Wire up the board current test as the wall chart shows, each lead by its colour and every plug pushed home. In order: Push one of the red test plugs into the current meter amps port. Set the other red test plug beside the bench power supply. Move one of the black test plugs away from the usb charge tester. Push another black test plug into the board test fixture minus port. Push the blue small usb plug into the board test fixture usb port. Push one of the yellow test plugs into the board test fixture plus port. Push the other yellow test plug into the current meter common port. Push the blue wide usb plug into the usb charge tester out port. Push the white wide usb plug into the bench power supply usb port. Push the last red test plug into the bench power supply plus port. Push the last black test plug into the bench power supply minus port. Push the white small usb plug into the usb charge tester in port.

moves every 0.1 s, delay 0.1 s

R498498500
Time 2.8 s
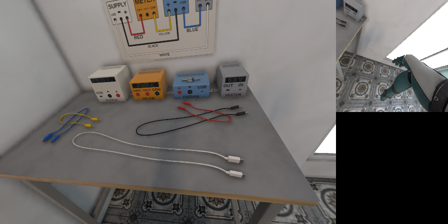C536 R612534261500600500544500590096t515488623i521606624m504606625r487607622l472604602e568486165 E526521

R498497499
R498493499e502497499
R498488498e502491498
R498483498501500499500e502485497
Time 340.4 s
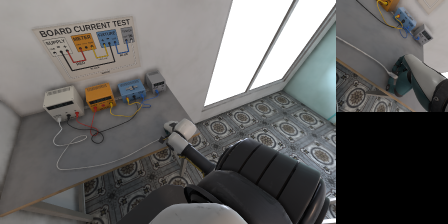C549 R500672354500600500451500587011t517529606i517565607m507543574r490540566l479539560e560629269 E460549

hold
Ri500501501
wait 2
Rt500505501i500496501
hold
Ri500496500
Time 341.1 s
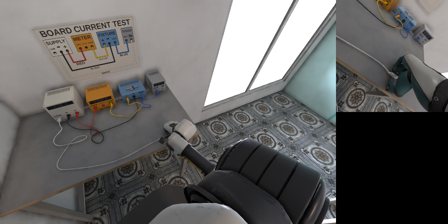C549 R500673354500600500451500587010t517530606i518565607m507543574r490540566l479539560e560629269 E460549

Ri501495501
hold
Rt501497500i501495501
Ri500495500
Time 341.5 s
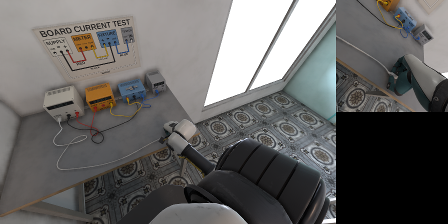C549 R500673354500600500451500587002t517534607i519558608m507543574r490540566l479539560e560629269 E460549

Ri500495500
Ri500495500
Rt500504499i500498499m500500499l500500499
Rt500509497i501495497m500500497r500500497l501500497
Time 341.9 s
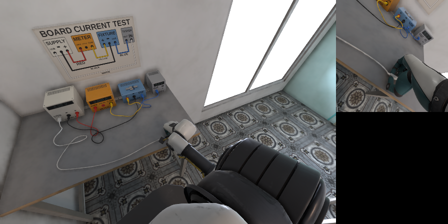C549 R500673354500600500451500587002t518531607i519553608m507543574r490540566l479539560e560629269 E460549

Rt501512495i502493495
R500499499m500500497
R499496499t501510495i501490494m500500497r500500497l501500497
R499488500m500500497
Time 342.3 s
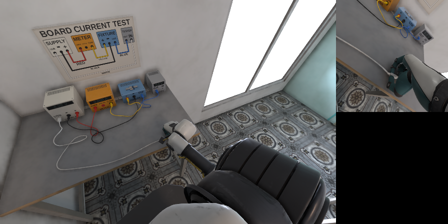C549 R501673354500600500451500587000t518534606i523553607m507543571r491540563l479539557e560629269 E460549

R499478500m500500497r499500497
R499473500m500500497r499500497l500500498
R499475499
R499482500m500500497r500501497l500501498
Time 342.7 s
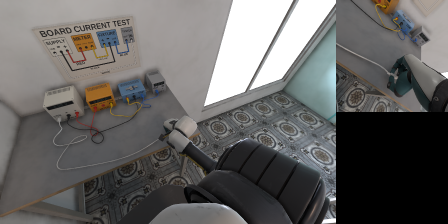C549 R501666354500600500451500587000t517535606i520553608m507543567r490540560l479539554e563627271 E460549

hold
R498497500
Rm500501498r500501499l500501499
hold
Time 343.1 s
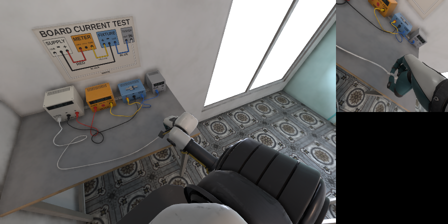C549 R501661354500600500451500587000t517535606i520553608m507543564r490541557l479540552e564626273 E460549

B500499501
Rt502509495m500501499r500501499l500501499 B503492508
B508480521
B514467535
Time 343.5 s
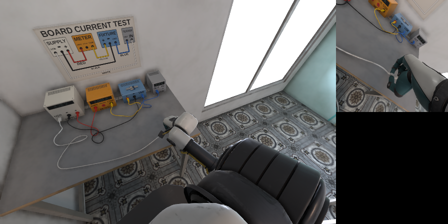C549 R501661355500600500451500587000t517535606i520553608m507545563r490541557l478541551e565627274 E460549

B519456546
B522450551
B522449553
B520454549
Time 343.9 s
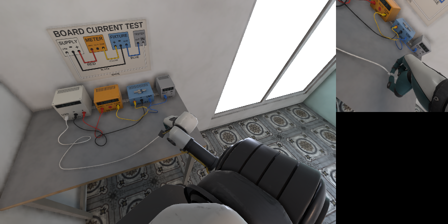C549 R501662355500600500451500587000t517535606i520553608m507545562r490542556l478542551e564626274 E460549

B516463539
B510476525
B504490511
hold
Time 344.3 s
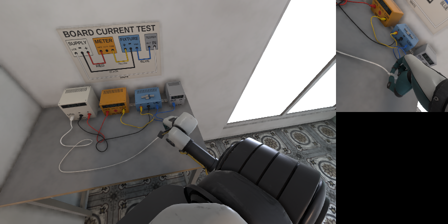C549 R499662352500600499451500587000t517535606i520553608m507545562r490542556l478542551e562627270 E460549

hold
hold
Rt503509495r499501500
hold
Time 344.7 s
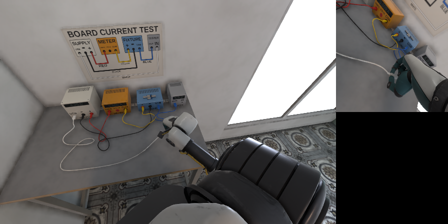C549 R500661354500600500451500587000t517535606i520553608m507545562r490542556l478542551e564627274 E460549

hold
hold
hold
hold
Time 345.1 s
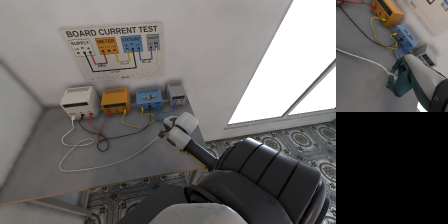C549 R500662354500600500451500587000t519534606i520553608m507545562r490543556l478542551e564626273 E460549

hold
R504500505498492499500
R510500511496483497500
R515500516495476496500
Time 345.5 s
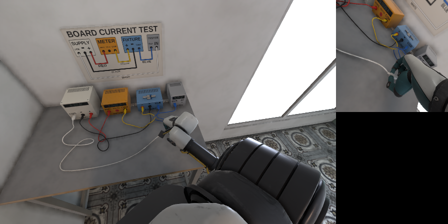C549 R501662355500600499448501586000t519535606i520553608m507545562r490543556l478542551e566625275 E460549

R516501517494472495500
R516501517494471494500
R516500518495470493500
R515499517496471493500
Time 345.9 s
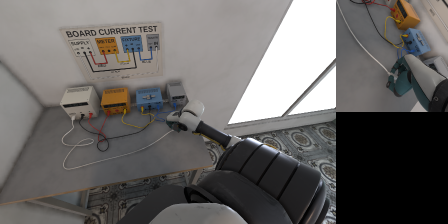C549 R508663361509599493421512560000t519535606i520552607m507545562r490543556l478542551e578611292 E460549

R516500517497470493500
R516500517498470492500
R517501516498470492500
R516501515499471492500
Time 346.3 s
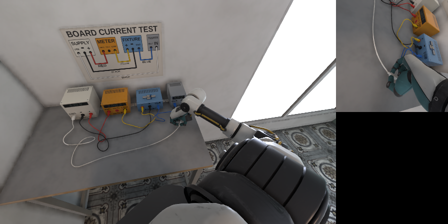C549 R516663368523597495405523522000t519535606i520552608m507545562r490543556l478542551e575607303 E460549

R517501515500470492500
R516500514501471492500t501509497
R515501513502473492500
R510505509502482494500
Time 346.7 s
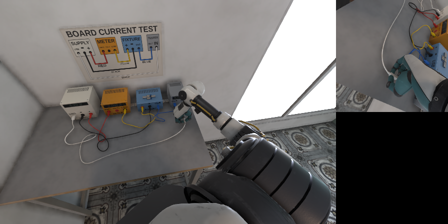C549 R523664375533594506408534482000t519535606i520552608m507545562r490543556l478542551e565610309 E460549

R505509504501490497500
R502507501
hold
R500499499
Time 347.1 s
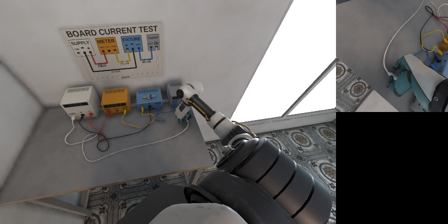C549 R527667378536592514414538466000t519535606i520552608m507545562r490543556l478542551e560612310 E460549

hold
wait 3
R500498498
hold
hold
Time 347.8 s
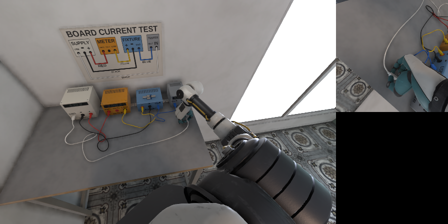C549 R527667378536592514414539466000t519535606i520552608m507545562r490543556l478542551e560612310 E460549

R500498499
hold
hold
R501501499
R502505499
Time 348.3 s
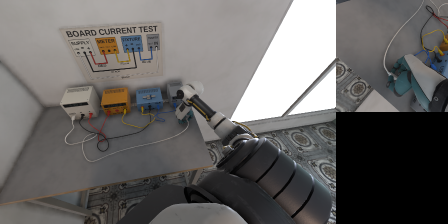C549 R527667377536592514414539466000t519535606i520552608m507545562r490543556l478542551e561612310 E460549

R502507499
R502507500
R502506500
R502505500
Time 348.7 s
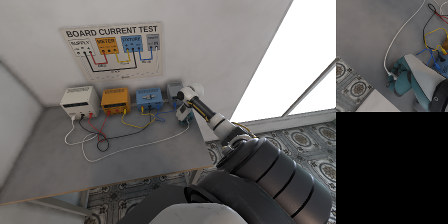C549 R528671378536592514414539466000t519535606i520552608m507545562r490543556l478542551e560612309 E460549

R501504499
R501504499500500499500
hold
hold
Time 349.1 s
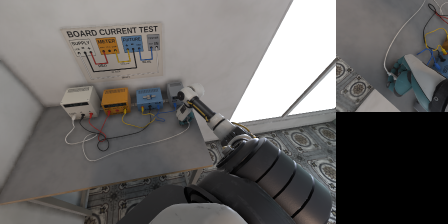C549 R528671378536592514414538466000t519534607i520552607m507545562r490543556l478542551e560612310 E460549

Rt500507497i501493495
R500504499t500502499i500498498
R497504498t500499500i500501500
R495504497t500497501i500504500
R493503497t500495501i500506501
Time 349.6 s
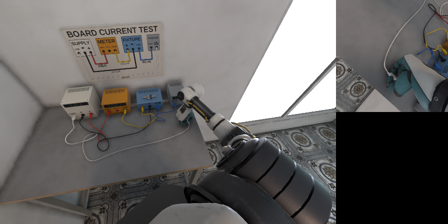C549 R528671378536592514414538466000t519533607i520552607m507545562r490543556l478542551e560613310 E460549

R492503496t498492499i498516501m500499505r500500503l500498504
R492501495t498492499i498519503m500498507r500499504l500499503
R494498495t498497499i497520504m500499508r500498507l501498506
R496486496500501499500t499503500i496517504m499500506l501499502
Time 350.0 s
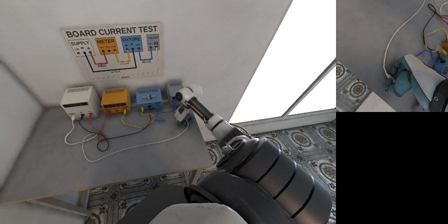C549 R526671377536592514414538466011t518525607i519558604m507544566r490542559l478540553e558614309 E460549

R498474498500504498500t500505499i497513503m499500505r500500503l500500502
R499474499500513494500t500504500i499501501r500500502l500500502
R500483497499523491500i501493500m500500502r500500502l500500503
R499493496500530491500i501491499l500500502
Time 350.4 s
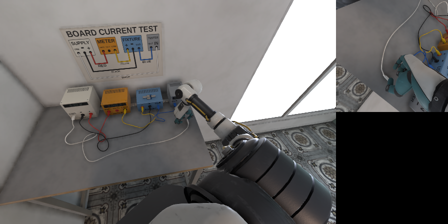C549 R525663376540591511413541473016t517528606i516574608m506543573r490541563l478540556e561612309 E460549

R500497497501532491500r500500501l501500501
R501500497502532491500r500499501l501500501
R501500497502531492500i500499500
R501499497504531493500
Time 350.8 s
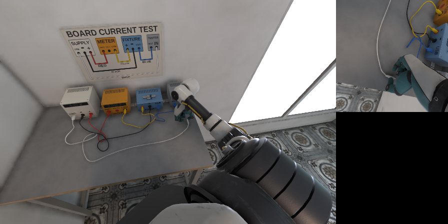C549 R526662374552585491416552511011t517529607i517566608m506544574r490541565l479540559e557614309 E460549

R502498497505532493500
R502499496506531494500
R502499496506531495500
R503499496507531496500
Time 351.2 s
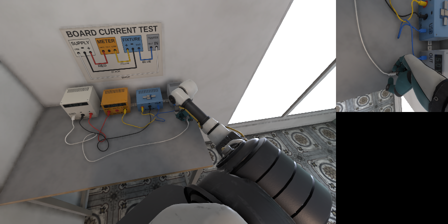C549 R527662373551582472435557549011t517529607i517566608m506544574r490540566l479540559e556617306 E460549

R503498496508532496500
R503499495509532497500
R503498495510531498500
R503499495511531499500
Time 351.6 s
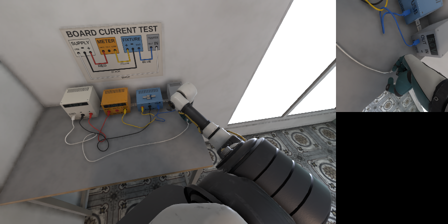C549 R528662371540583461467553578011t517529607i517566608m506544574r490540566l479540559e557618303 E460549

R503498495512531499500
R503498494512530500500
R504498494512529501500
R504498494514530502500
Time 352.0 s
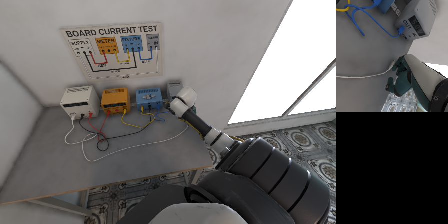C549 R529662369523589461505539592011t517529607i517566608m506544574r490540566l479540559e560620298 E460549

R504498494514530502500
R503499493515529503500
R502499493515528504500
R502499493516528504500
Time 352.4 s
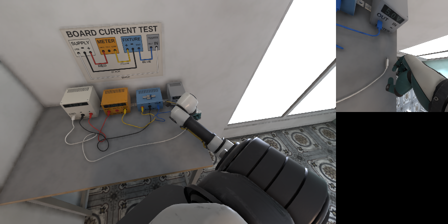C549 R530662367506596474543521588011t517529607i517566608m506544574r490540566l479540559e563621292 E460549

R503498493517528504500
R503499492518527505500
R502499492518526506500
R502500492518525507500
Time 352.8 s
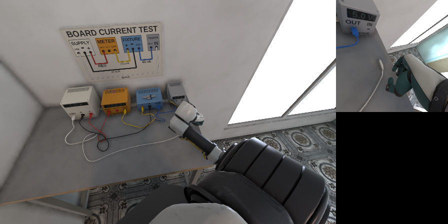C549 R531662366493600498573506568011t517529607i517566608m506544574r490540566l479540559e563625284 E460549

R501500493517523507500
R501500494514518505500
R500500496510513503500
R500500498505507502500
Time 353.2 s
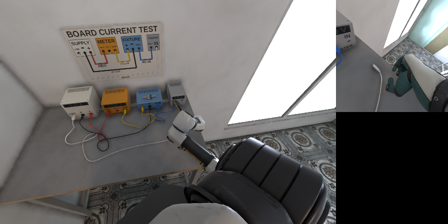C549 R531662364488596525591500542011t517529607i517566608m506544574r490540566l479540559e560628276 E460549

hold
hold
hold
hold
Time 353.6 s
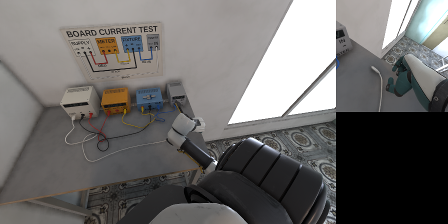C549 R532663364488595530593500537011t517529607i517566608m506544574r490540566l479540559e559628274 E460549

hold
hold
R498499500
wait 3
Rt500499501i499501502
Rt501493509i498508511
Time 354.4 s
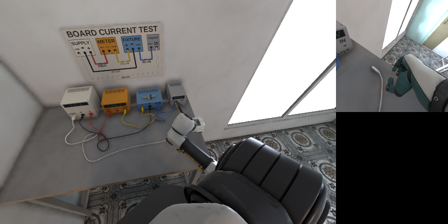C549 R531663364488595530593500537011t517529607i517566608m506544574r490540566l479540559e559629274 E460549

Rt501478517i497524517
Rt500469516i497532513
Rt500470508i500526505
Rt497479500i501513500
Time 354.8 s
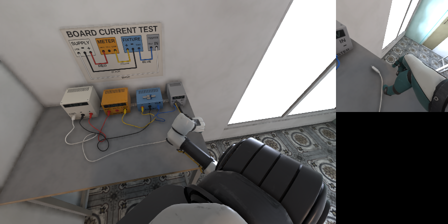C549 R531663364488595530593500537051t518503625i514595625m506544574r490540566l479540559e559629274 E460549

Rt497489498i501507499
hold
hold
hold
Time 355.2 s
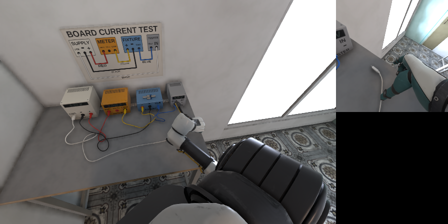C549 R531663364488595530593500537071t515488623i515605624m506544574r490540566l479540559e559629274 E460549

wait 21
R498499502502501500500t500514501i500484502
R498499504503503501500t500517501i500481502
R497499505503503501500t500515501i500484501
R497499505503503501500t500512500i500488500
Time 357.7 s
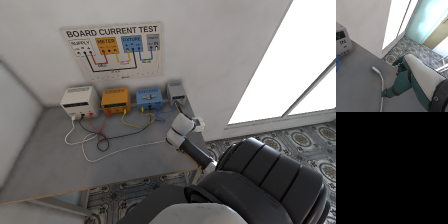C549 R531663365488594532594500535054t515499624i515592625m506544574r490540566l479540559e558629274 E460549

R497499504503503501500t500514500i500488500
R497499504503503501500t500513500i500488500
R497499505502503501500t500511500i500488500
R498499505502503500500t500509500i500488500
